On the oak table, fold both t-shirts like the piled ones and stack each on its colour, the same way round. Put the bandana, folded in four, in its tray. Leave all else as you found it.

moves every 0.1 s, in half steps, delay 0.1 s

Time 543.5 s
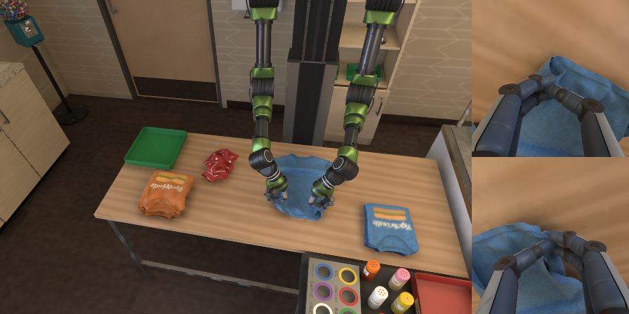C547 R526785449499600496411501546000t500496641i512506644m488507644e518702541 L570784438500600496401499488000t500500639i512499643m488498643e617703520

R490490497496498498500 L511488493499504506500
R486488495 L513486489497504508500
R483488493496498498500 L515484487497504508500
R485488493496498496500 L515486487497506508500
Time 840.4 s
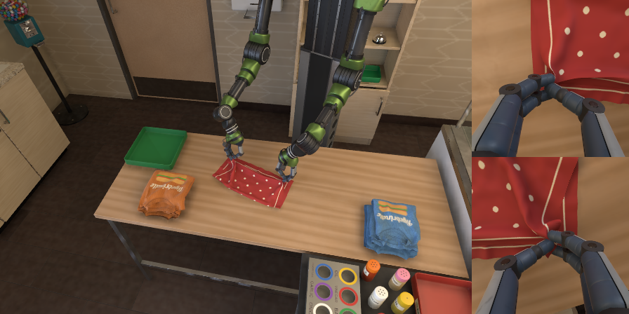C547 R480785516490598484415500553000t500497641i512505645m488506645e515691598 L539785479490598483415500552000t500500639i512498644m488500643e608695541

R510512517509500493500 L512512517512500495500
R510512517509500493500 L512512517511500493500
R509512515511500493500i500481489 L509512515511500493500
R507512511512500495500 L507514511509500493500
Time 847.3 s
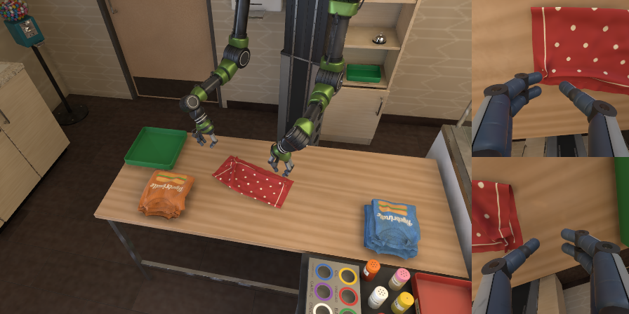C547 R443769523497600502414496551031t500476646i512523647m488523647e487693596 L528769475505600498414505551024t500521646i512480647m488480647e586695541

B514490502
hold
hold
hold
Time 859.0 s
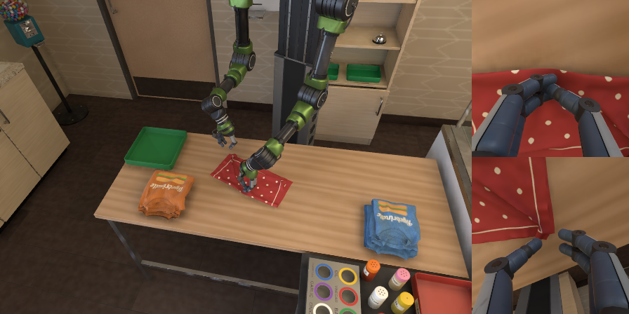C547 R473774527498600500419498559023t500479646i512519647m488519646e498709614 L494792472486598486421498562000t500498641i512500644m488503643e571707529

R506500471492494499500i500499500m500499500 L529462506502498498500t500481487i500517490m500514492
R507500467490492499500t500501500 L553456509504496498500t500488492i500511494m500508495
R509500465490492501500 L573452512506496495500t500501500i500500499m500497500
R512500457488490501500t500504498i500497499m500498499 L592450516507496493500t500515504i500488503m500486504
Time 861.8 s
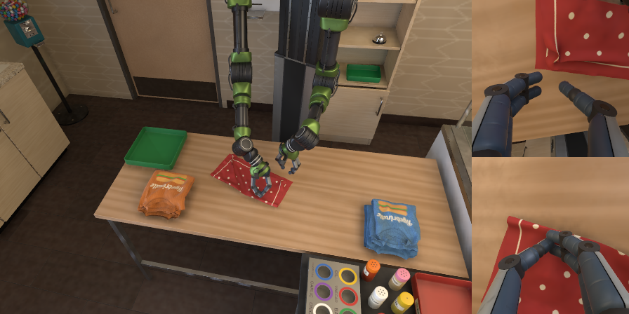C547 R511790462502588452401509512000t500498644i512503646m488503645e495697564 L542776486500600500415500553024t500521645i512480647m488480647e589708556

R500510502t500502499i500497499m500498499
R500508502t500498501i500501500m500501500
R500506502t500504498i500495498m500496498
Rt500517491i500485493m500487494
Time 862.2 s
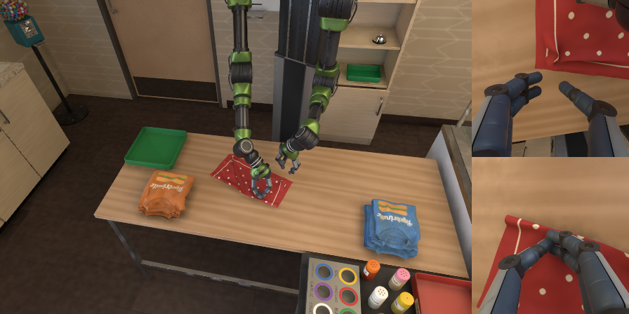C547 R512792462502587451401509512000t500496644i512504646m488503645e495695561 L542776486500600500415500553024t500521645i512480647m488480647e589708556

Rt500527482i500477487m500479489
Rt500526481i500477486m500479488
Rt500524483
Rt500521485i500481488
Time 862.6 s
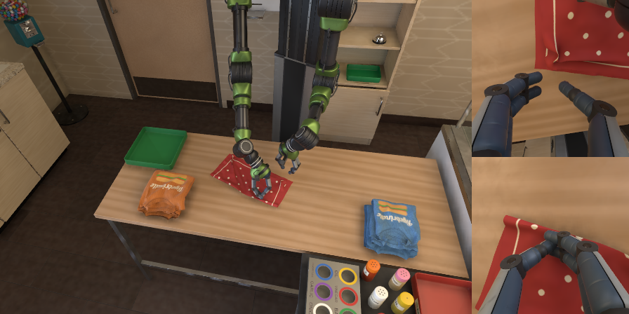C547 R511793462502587451401509511000t500502641i512499644m488500643e495695561 L542776486500600500415500553024t500521645i512480647m488480647e589708556

Rm500482490
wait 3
L498500504
hold
hold
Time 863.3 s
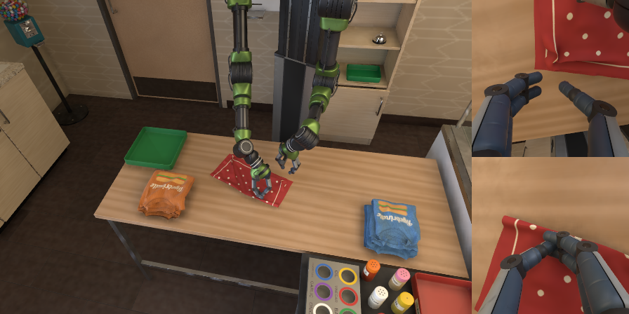C547 R512793462502587451401509511000t500502641i512499644m488499643e495694561 L542776486500600500415500553024t500521645i512480647m488480647e589708556

L500498502
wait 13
R500502504 L487512493501488508500t500499500i500502500m500502500
L476524482503478514500t500494498i500506498m500506498
R501504506 L468534475506472518500t500497500i500504500m500504500
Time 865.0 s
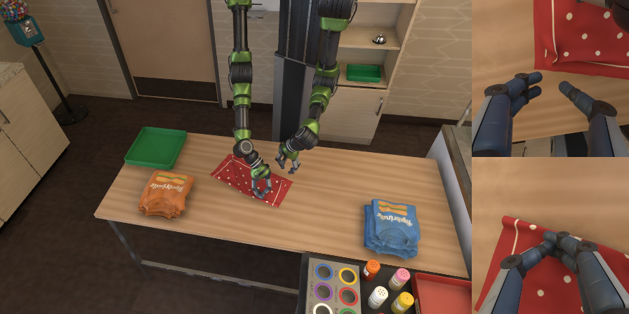C547 R512793462502587451401509511000t500502641i512499644m488499643e495694560 L541777486498600501414498551022t500520645i512481647m488481647e588708555

L465536473506472520500t500495499i500505499m500505499
L468536475506474518500t500487495i500511496m500511496
L472534478505478516500t500497500i500503500m500503500
L478532484503482512500t500497499i500503499m500503499
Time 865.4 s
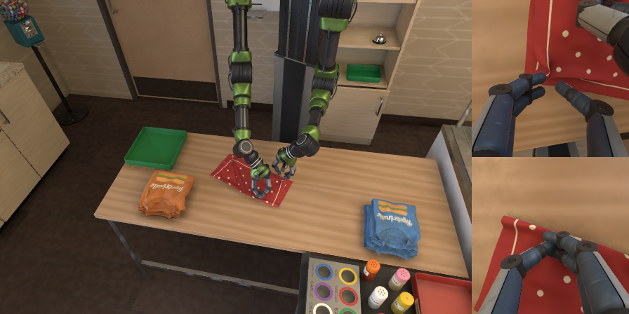C547 R511793462502587451401509511000t500502641i512499644m488498643e495694560 L535783481488599503408488537003t500510642i512490644m488490644e587709552

L483530487503488510500t500493497i500506498m500506498
L487530493t500502501i500499501m500499501
L490530495500496502500t500495499i500504499m500504499
L492528499t500505503i500497502m500497502
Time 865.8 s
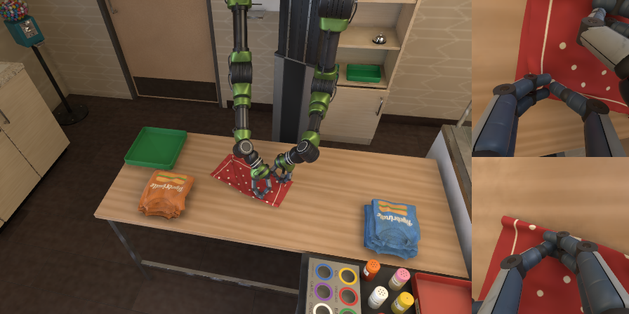C547 R511793462502587451401509511000t500502641i512499644m488498643e495694560 L533787479483599504407483531000t500507642i512493644m488493644e586709549

L494526499t500497499i500503499m500503499
L496522500t500504502i500498501m500497501
L496516500t500498500i500502500m500502500
L500510502t500503501i500498501m500498501
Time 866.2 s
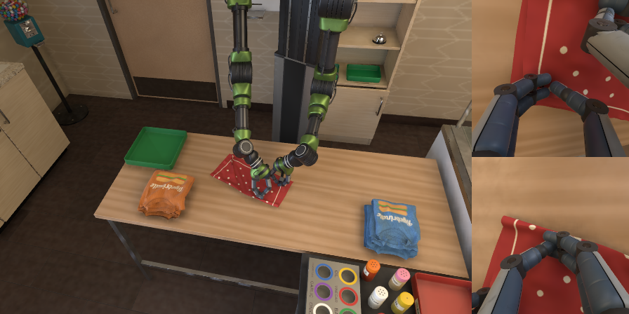C547 R511793462502587451401509511000t500502641i512499644m488498643e495694560 L532792479483599504406483530000t500508643i512493645m488492645e585709547

L504504504t500503502i500497502m500497502
L508500505
L513500509500500498500m500498501
L517500511500500496500i500499500
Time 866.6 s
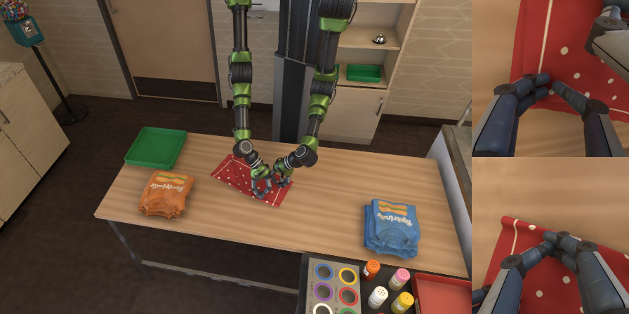C547 R511793462502587451401509511000t500502641i512499644m488498643e495694560 L532793479483599504406483530005t500512645i512490647m488490646e585709547

L521500512497500494500m500498501
L525500514
L527500516497500494500
L529500515499500494500
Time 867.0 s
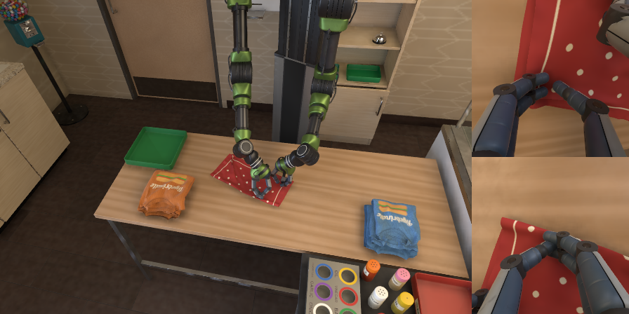C547 R511793462502587451401509511000t500502641i512499644m488498643e495694560 L535793480486599503406485531005t500512646i512490646m488490646e586709549

L529500515499500494500
L529500515499500494500m500498501
L529500515m500497501
L527500514499500494500
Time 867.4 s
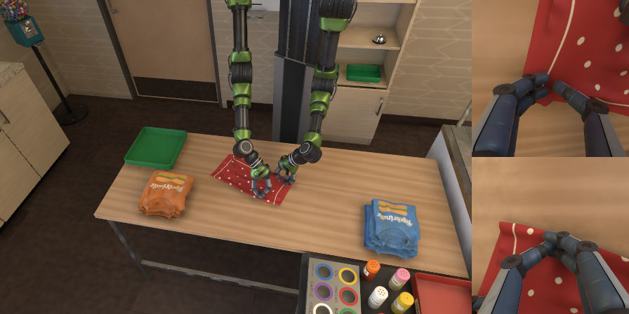C547 R512793462502587451401509511000t500502641i512499644m488498643e495694560 L539793482488599503406488531005t500512646i512490646m488491646e587709553

L525500514m500496501
L521500512
L517498509498500498500m500496501
L513496507
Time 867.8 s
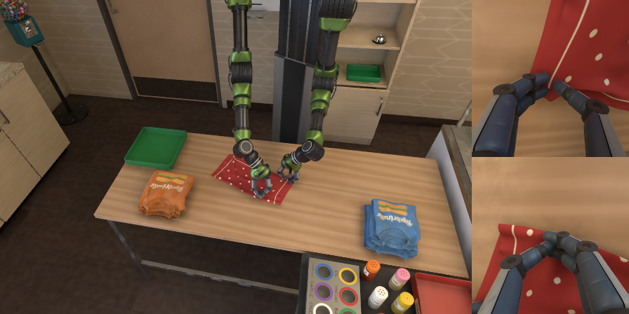C547 R512793462503587451401509511000t500502641i512499644m488497642e495694560 L543793484491600503405490531006t500513646i512490646m488489647e587708555

L511490507
L509482507t500498499
Rm500486492 L507474505t500498499i500499500m500500499
L505470506500502498500m500501499
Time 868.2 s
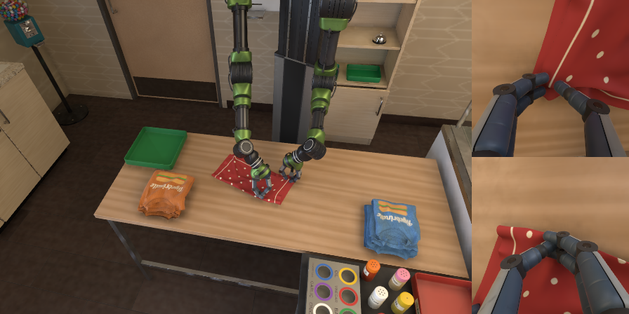C547 R512793462503588452401509511000t500502641i512499644m488495642e495694560 L545792485491600502405491531009t500514646i512489646m488486647e587708557

L502466504500504498500t500501498i500496500m500499499
L500464504500506496500
L498460502499508494500t500502498i500496500m500497500
L498458502499512492500t500503499i500495500m500495500
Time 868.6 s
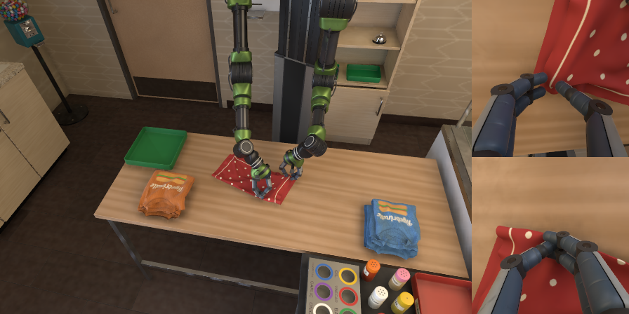C547 R512793462503588452401509511000t500502641i512499644m488494641e495694560 L546787485492600501406492532013t500516645i512487646m488486646e588708559

L496454500497514492500t500505501i500495500m500495500
L494450501497516490500t500507501i500493500m500493500
L494450501497518490500
L494462501
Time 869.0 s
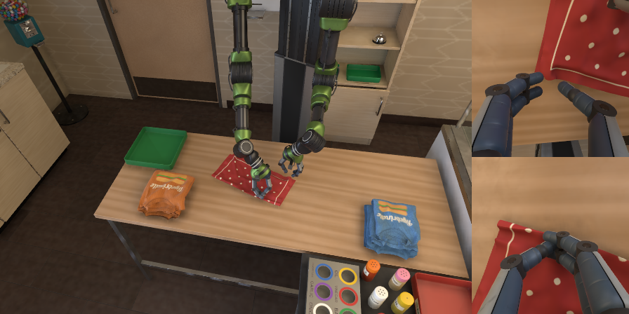C547 R512793462503587452401509511000t500503641i512499644m488494641e495694560 L545779485497600501408497540025t500522645i512480646m488480646e589708559

L496478502499508494500
Li500499500
L500496502
hold
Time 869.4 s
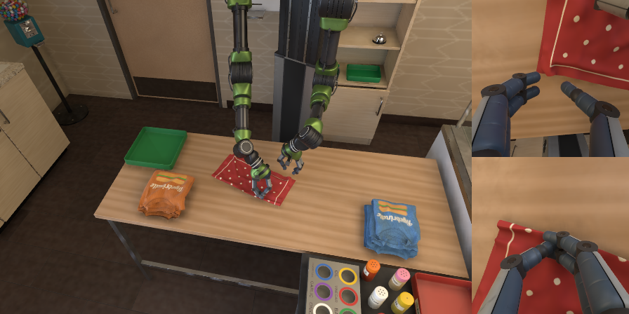C547 R512793462503587452401509511000t500503641i512499644m488494641e495694560 L545776485500600500410500544029t500524645i512477647m488477646e589708558

hold
R500492502 L500496500t500501500m500499500
R500484502 L498494500500502500500i500499500
R500476502t500518487i500483490m500489493 L498490498
R498470504t500514491i500487493m500493496 L496490496500504500500t500501500i500499500m500499500
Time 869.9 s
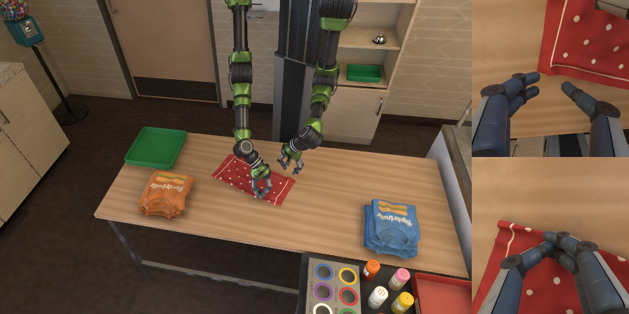C547 R512792462503588452401509512000t500503641i512499644m488495642e495696562 L545775485500600500410500544031t500525645i512477647m488477646e589708558

R495468510500502500500t500517489i500485491m500490494 L495490494i500499500
R488468521502504500500t500518488i500484490 L495492492500504500500t500501500i500499500m500499500
R479466536506506497500t500511493i500490494m500495497 L493494493i500499500m500499500
R470466551510510495500t500498500i500501499m500505501 L493496491500504500500t500501500i500499500m500499500
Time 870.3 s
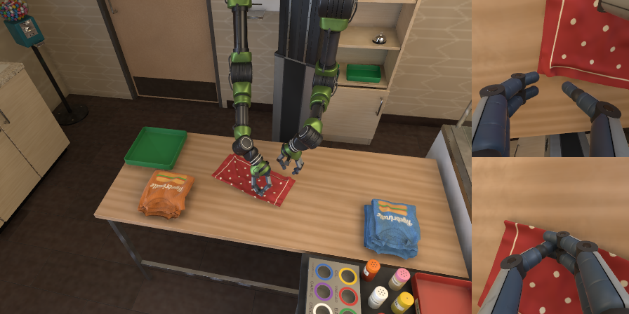C547 R511788463502588452401509512000t500502641i512499644m488495642e495698567 L544774484500600500411500546032t500525645i512476647m488476646e588708556

R464466565514512495500t500486504i500512502m500515504 L491496489i500499500m500499500
R457466578516514495500t500488504i500509502m500512504 L490498483498504500500t500501500i500499500m500498500
R453466586518518494500t500483504i500513502m500517504 L486498477t500501500i500499500
R454468592520518494500t500486505i500510503m500514505 L484500473496502502500t500502500i500498500
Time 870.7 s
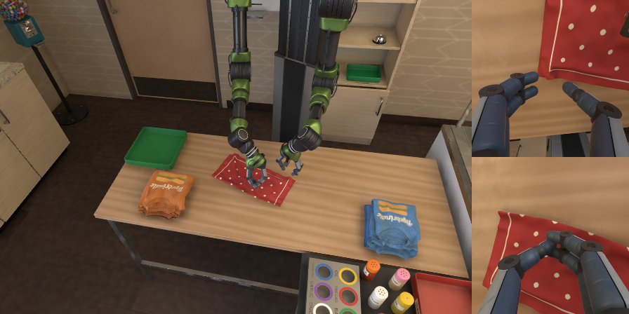C547 R506783472502590457402511518000t500500641i512504644m488499642e494704580 L543774481500600500412500547034t500526645i512475647m488475646e587708554

R458472592520520496500t500481504i500512502m500520505 L479500468496502502500
R464476590520520496500t500485504i500504501m500518506 L477500464m500499500
R473482583520518498500t500483503i500506500m500520505 L473500462496502500500
R484486574520518498500t500493501m500508501 L471500462496504500500t500501500i500499500m500498500
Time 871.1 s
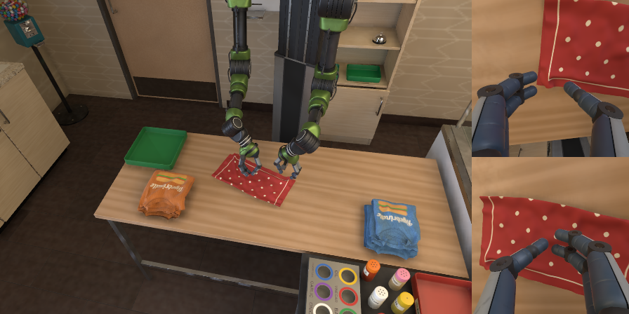C547 R499779486501594467405511530011t500485644i512516647m488512646e494707593 L540774476499600499412500548038t500528645i512473647m488473646e586709549

R496492563520516498500t500494501i500505500m500507500 L469500465496504500500m500499500
R505496556518516498500t500496500i500505500m500505500 L469500465496504500500t500501500i500499500m500499500
R513502551520514498500t500496500i500505500m500504500 L467502471496502500500t500501500i500499500
R516504549520514500500t500496500i500505500m500504500 L468502475496502500500t500501500i500499500m500499500
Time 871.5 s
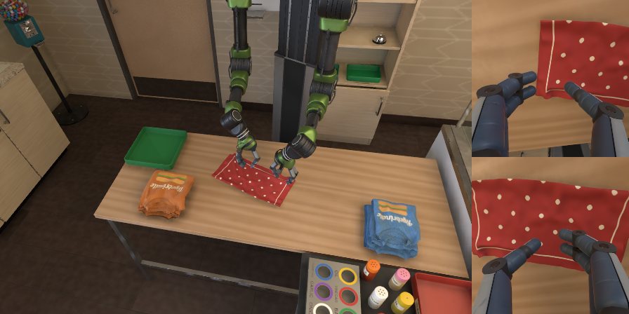C547 R497777497499597477408509539027t500477645i512521647m488522647e495709601 L535774470499600497413501550040t500529645i512472647m488472646e583709543

R520508548520514500500t500497500i500504500m500503500 L466502483
R522508546520514500500t500497500i500504500m500504500 L465502491498502502500t500501500i500499500m500499500
R524510544520514500500t500497500 L462504499498504500500
R524510540520514500500t500497500i500504500m500504500 L454504506
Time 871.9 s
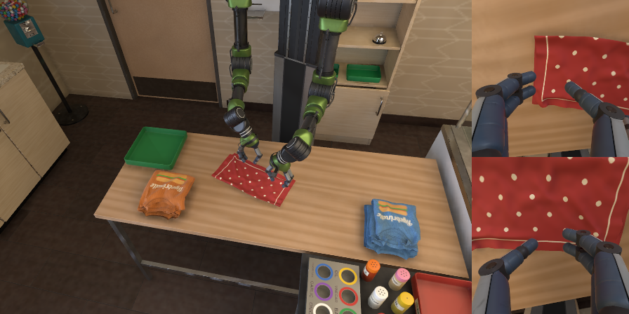C547 R501779506498599489412503548037t500472645i512526647m488527647e496709605 L529775467499600496414502551042t500530645i512471647m488471646e581709538

R523510534518512500500 L441506513500504498500
R523510528514510501500t500498500 L429508518502504498500i500499500m500499500
R520510522510508501500 L418510521504504498500
R520512516508506501500 L412510522504504498500
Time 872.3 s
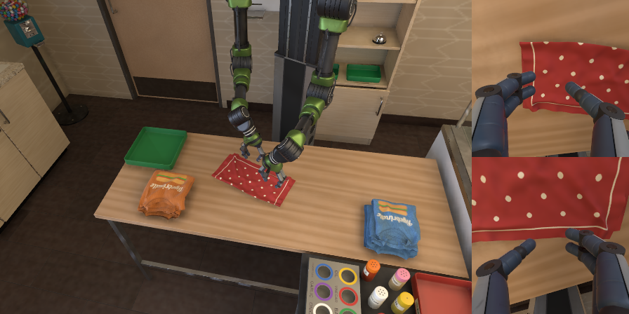C547 R504780510497600498415499553043t500470645i512529647m488530647e496709606 L521776468500600495415503553042t500530645i512471647m488471646e579709536

R519510508 L412512522504504498500
R516510503 L414514522502504498500
R518510496 L423516519502502498500
R515510493 L433516518
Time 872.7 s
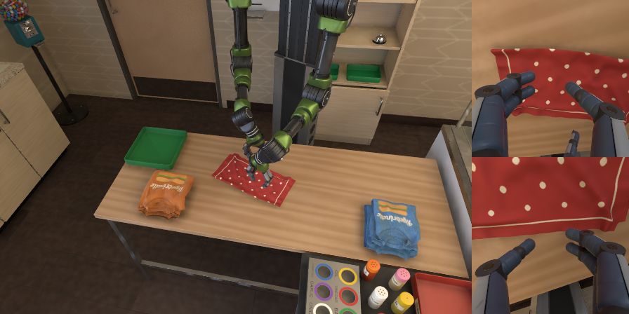C547 R507782512497600502417496555044t500469645i512530647m488530647e496709606 L508778471502600497416503555043t500530645i512470647m488470646e574708530

R517510490 L445516515
R517510486 L457518516
R517510482 L465520515
R516510478 L473522516
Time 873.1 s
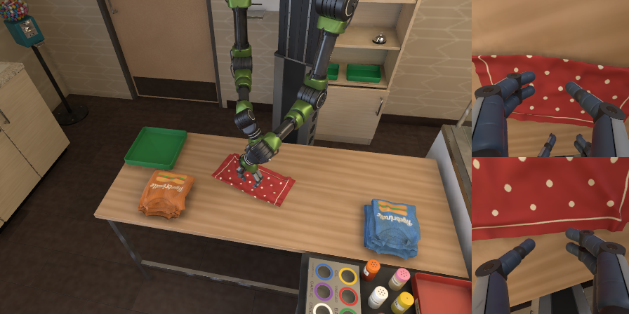C547 R509784511497600502417496555044t500469645i512530647m488530647e497709604 L498781473503600498416504555043t500530645i512470647m488470646e569707527

R516510473 L477522516
R513510471 L483522516
R510506477 L489516513
hold
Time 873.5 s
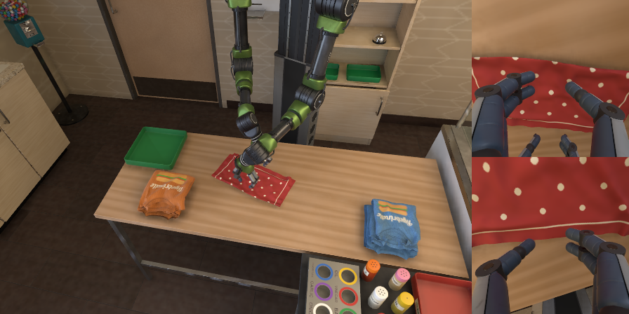C547 R512786506497600502417496555044t500469645i512530647m488530647e497708598 L494785476503600498416503555043t500530645i512470647m488470646e566706526

hold
R502500500
hold
hold
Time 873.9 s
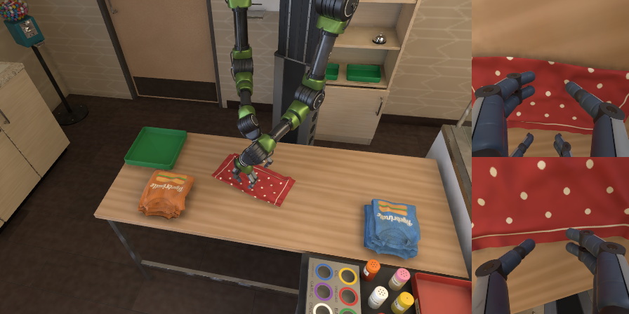C547 R512786505497600502417496555044t500469645i512530647m488530647e497708597 L493786477503600498416503555043t500530645i512470647m488470646e566706526

R500510502 L502512502
R500520502 L502522502
R500526502 L500530502
R500528502 L500530500500500500500
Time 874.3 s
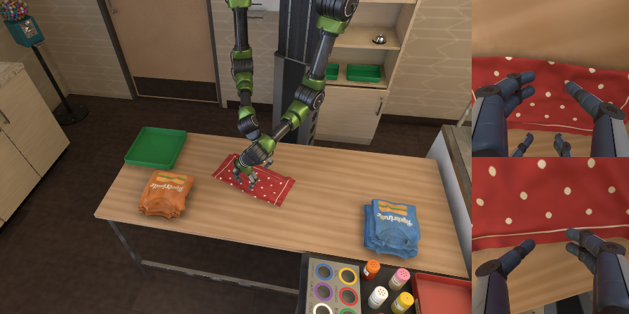C547 R512788505497600502417496555044t500469645i512530647m488530647e497708596 L493788477503600498416503555043t500530645i512470647m488470646e566706526

R500524502 L500526502
R500520502 L500520500
R500514502 L500514502
R500510502 L500510502
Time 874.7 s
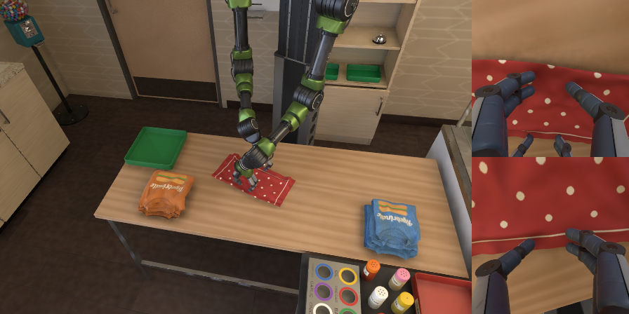C547 R512792505497600502417496555044t500469645i512530647m488530647e497708595 L493792476503600498416503555043t500530645i512470647m488470646e564705524

R502508502 L500508502
R502506502
L502504502t500501500
R500504502 L502504502
